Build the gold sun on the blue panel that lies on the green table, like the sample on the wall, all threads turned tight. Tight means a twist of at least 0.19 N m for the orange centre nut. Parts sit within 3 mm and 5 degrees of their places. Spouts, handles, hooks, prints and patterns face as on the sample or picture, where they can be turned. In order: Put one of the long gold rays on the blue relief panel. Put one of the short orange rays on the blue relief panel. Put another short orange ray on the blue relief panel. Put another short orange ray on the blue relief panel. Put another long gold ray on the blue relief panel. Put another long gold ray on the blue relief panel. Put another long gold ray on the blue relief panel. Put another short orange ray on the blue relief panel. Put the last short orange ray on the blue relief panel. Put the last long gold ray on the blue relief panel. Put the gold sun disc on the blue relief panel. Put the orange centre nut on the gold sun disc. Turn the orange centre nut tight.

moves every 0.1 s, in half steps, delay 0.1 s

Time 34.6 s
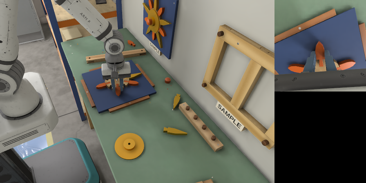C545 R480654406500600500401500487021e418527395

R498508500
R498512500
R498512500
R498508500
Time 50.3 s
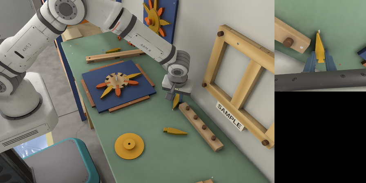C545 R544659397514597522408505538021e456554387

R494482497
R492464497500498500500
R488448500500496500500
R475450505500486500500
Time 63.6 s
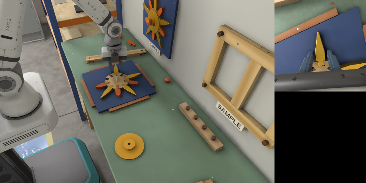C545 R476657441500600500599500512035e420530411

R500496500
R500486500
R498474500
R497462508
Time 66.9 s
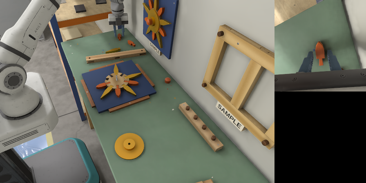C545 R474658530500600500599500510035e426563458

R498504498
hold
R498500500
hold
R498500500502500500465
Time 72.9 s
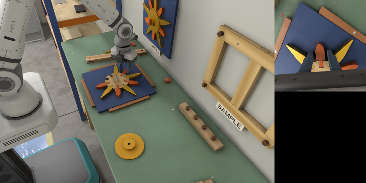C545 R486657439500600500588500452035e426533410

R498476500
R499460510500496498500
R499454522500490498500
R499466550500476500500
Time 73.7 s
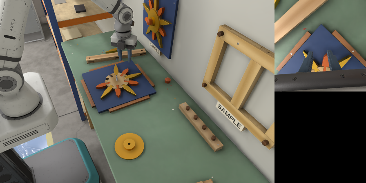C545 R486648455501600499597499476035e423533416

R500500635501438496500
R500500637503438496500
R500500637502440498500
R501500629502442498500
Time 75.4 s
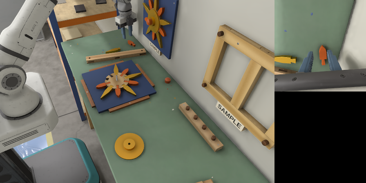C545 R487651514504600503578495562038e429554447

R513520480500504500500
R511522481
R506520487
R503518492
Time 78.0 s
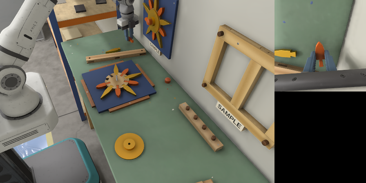C545 R489650507504600503579495561021e430551443

R468492409500496500500
R460496390500494500500
R460498381500494500500
R460498381498494500500
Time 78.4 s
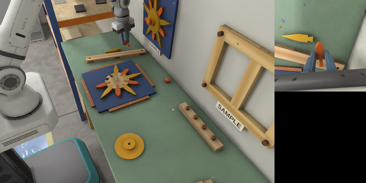C545 R483648489504600504578494563021e424540432

R460498381498496502500
R460498380498496502500
R460498380500496500500
R461498384500494500500
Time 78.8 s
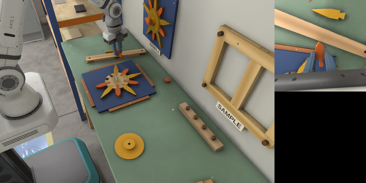C545 R475648464504600504575495565021e416530417

R464500392
R470506411498496500500
R476512436
R485516462
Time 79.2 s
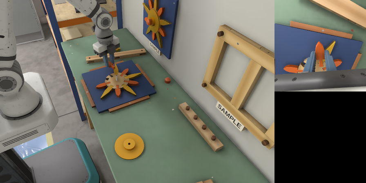C545 R468648441504600504573494568021e408525405

R493518481
R497514494
hold
hold
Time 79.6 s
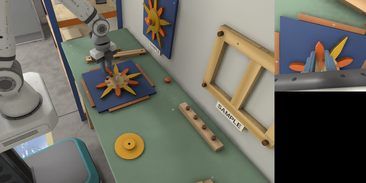C545 R466652436504600504573495568021e408524404

hold
R498502498500498500500
R498506498
R500508500
R500508500
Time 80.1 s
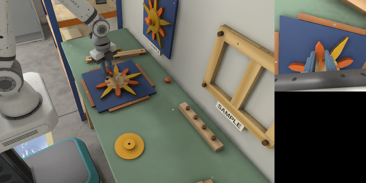C545 R466653436504600504572495569021e409525404

R498506498
hold
R498502500
R500502502
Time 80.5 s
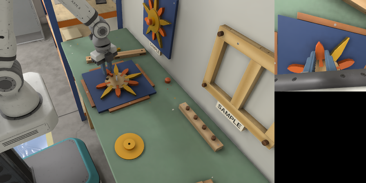C545 R466654436504600504572495569021e410525405

R500502500
R498504500
R498508498
R500510498
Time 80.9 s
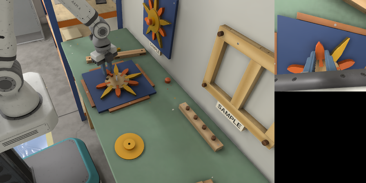C545 R466655436504600504572495569021e410525405

R500510498
R498510500
R498506500
hold
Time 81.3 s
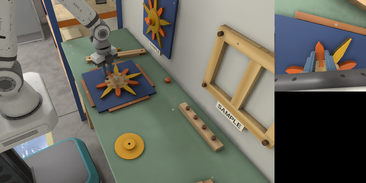C545 R466657436504600504572495569021e412526406

hold
R498502500500500500514
hold
hold
hold
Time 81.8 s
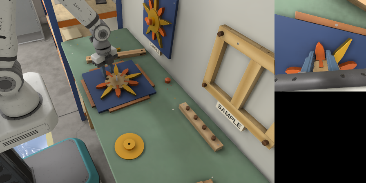C545 R466657436504600503572495569033e412526406

R498492498
R498482498
R499468504500496500500
R500456514500490500500
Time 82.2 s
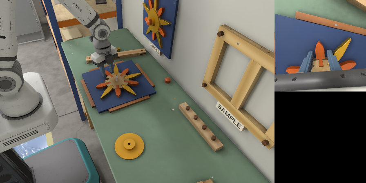C545 R466656436504600504572495569035e411526405

R501458536500476500500
R504474563500458502500
R506492590498442502500
R508500608498430502500
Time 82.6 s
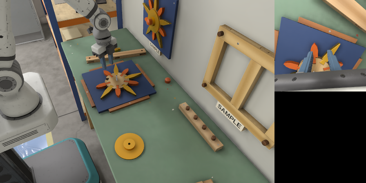C545 R467648444503600504559495581035e408525406

R506500618498422502500
R506500622498420502500
R506500620498422500500
R506500616498424500500
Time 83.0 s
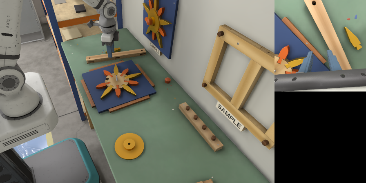C545 R468648468500600502508498600035e414530419

R507502600500434500500
R504506577500450500500
R501510549500468500500
R499512522500484500500
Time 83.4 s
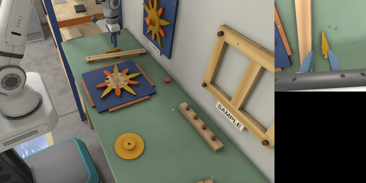C545 R470648489499600500461500592035e418537432

R499512504
R500506498502500498500
hold
hold
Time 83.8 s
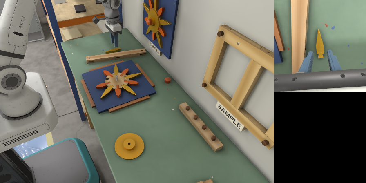C545 R470651492500600500454500589035e420539434

R498508500500502500500
R498518500
R498524500500502500500
R498526498
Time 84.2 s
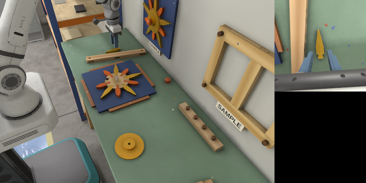C545 R470652493500600500455500589035e420540435

R498524498500502500500
R500522500
R500518500
R498512500
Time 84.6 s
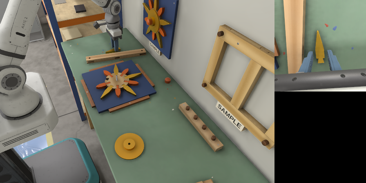C545 R470658493500600500456500590035e422542437

R498504498
hold
hold
hold
R498500500500500500465
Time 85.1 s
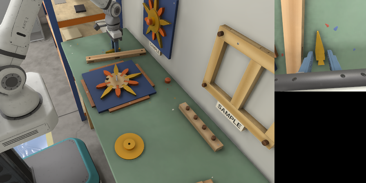C545 R470659492500600500456500590035e422543438

hold
hold
hold
hold
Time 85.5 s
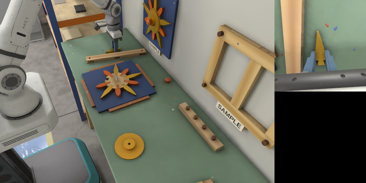C545 R470660493500600500456500590021e422543438

hold
R498492500
R498480500
R499464496
R497448492500502500500
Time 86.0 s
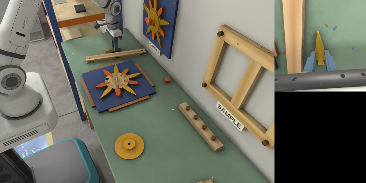C545 R470657493500600500456500590021e422542437

R495448475500506500500
R492464453500514500500
R488482424500522500500
R485492399500528500500
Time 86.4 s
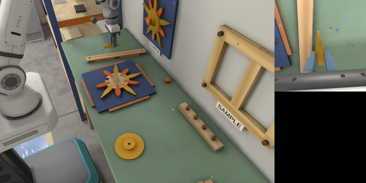C545 R469648485500600500463500593021e418537431

R482496380500532500500
R481498372500534500500
R479500372498536500500
R479500372498536500500
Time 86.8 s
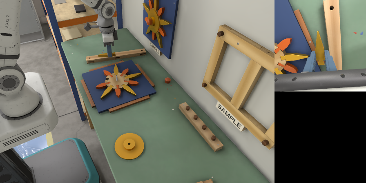C545 R466648460500600501486499599021e412529417

R480498376498534500500
R482498382498532500500
R485504401498526500500
R490514426498520500500
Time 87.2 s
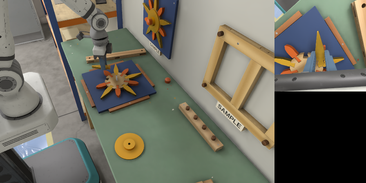C545 R462648435500600501511499599021e405524404

R494518455498512500500
R497518479500506500500
R497512494500502500500
R498506498
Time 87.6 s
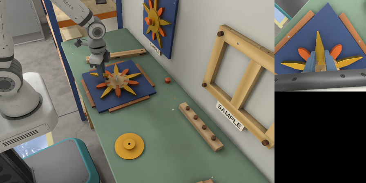C545 R461651427500600500519500598021e405523400

hold
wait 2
R498502500
R498506500
R498508500
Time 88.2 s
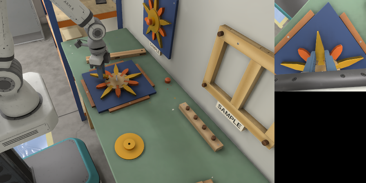C545 R461652427500600500519500598021e405523401

R500506500
R498506498
hold
R498502500
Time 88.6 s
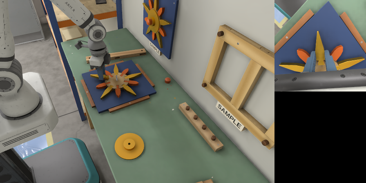C545 R461654427500600500519500598021e407524401

R498502502
R498504500
R498506498
R498508498
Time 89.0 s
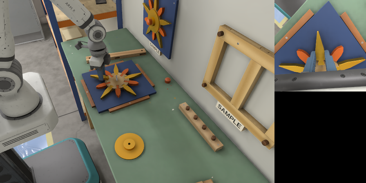C545 R461654427500600500519500598021e407524401

R500510500
R498510500
R498510500
hold
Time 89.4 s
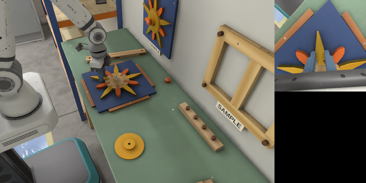C545 R461656427500600500519500598021e409524402

hold
hold
R498500500500500500514
hold
hold
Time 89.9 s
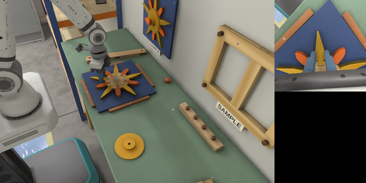C545 R461657427500600500519500598021e409525403

hold
hold
hold
R498494498
R500482498
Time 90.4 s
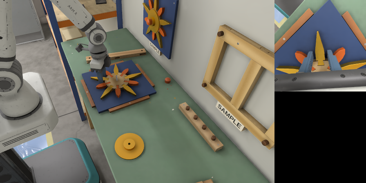C545 R461657427500600500519500598035e410525403

R501466494
R504448488
R510448469500504500500
R519464446500510500500
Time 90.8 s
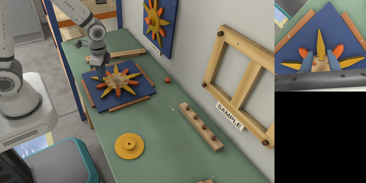C545 R461650426500600500519500598035e404523400

R529482421500514500500
R538494400500516500500
R544498387500518500500
R547500379500518500500
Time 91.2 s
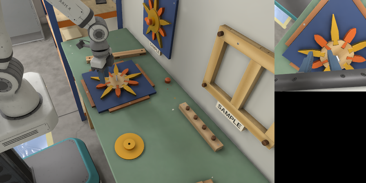C545 R467645410500600501528500596035e402522394

R545502377498520500500
R545500379498520500500
R545500379498520500500
R547502379498518500500
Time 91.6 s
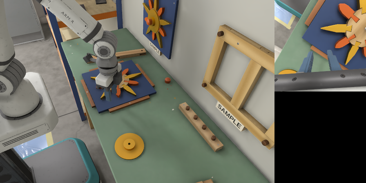C545 R477645385500600501541499591035e409524387

R547502377498518500500
R547502379498520500500
R542502387498518500500
R535502402498516500500
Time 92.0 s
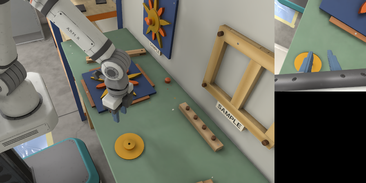C545 R487645359499600501554500584035e418528378

R528500425498512498500
R519500452498508498500
R510500473
hold
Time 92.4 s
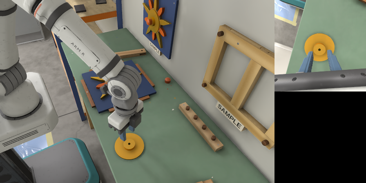C545 R494645343500600501561499579035e424531371

hold
hold
R498508500500500500521
R500516500
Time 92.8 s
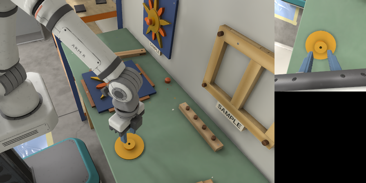C545 R494645342500600500561500579035e425532370

R500522500
R500524500
R500526500
R500526500
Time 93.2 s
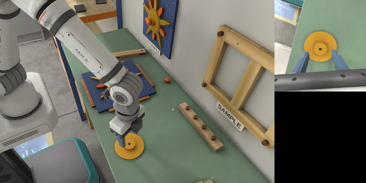C545 R494650342500600500561500579056e427533369

R498526500
R498526500
R498522498
R498516498
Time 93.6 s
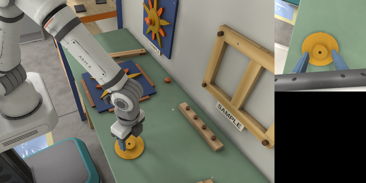C545 R495655342500600500562500579056e430535368

R498512500
R498508500
hold
hold
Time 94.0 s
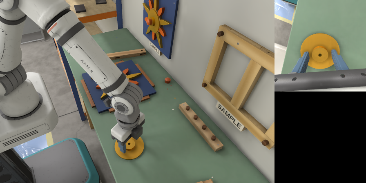C545 R495658342500600500562500579056e432536367

hold
R500500500500500500460
R500500500500500500460
R498500500500500500460
R498500498500500500460
